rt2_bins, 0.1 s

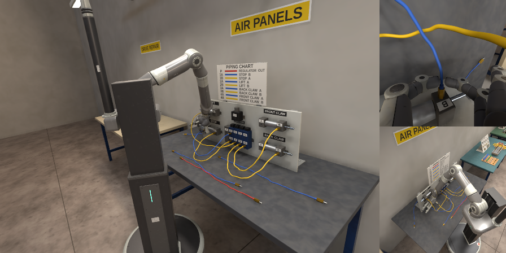R 419 -401 108, 41 15 -90, 78 46 43, 9, tips 0 -18 158, 30 112 167, 0 14 159, -30 114 166. Base. Camera -1201 -197 701, 95 -7 -31, -10 -99 -10

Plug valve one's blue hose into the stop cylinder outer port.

0 123 126 132 128 128 128 208 128 128 128 128 128 128 128 127 128 128 130 126 128 128 128
